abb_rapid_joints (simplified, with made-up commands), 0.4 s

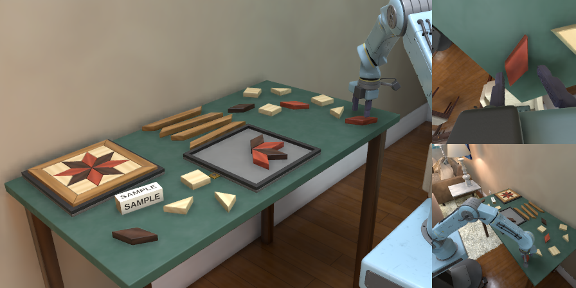R joints 35 48 -9 82 -7 59 -129, 517 -388 46, 0 0 -100, 92 -40 0, 52. Torso joints 462. Base. Camera -182 957 659, 65 -62 -44, -70 -71 -4
MoveAbsJ [35.4,48.1,-8.6,82.2,-7.2,58.8,-128.7], v10, fine, tool0;
g_MoveTo 51.6;
Set_torso [461.9];
Set_base [0.0,0.0,0.0];

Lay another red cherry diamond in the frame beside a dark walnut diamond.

MoveAbsJ [35.7,49.9,-8.1,82.8,-6.3,56.0,-127.9], v60, fine, tool0;
Set_base [-0.1,0.0,0.0];
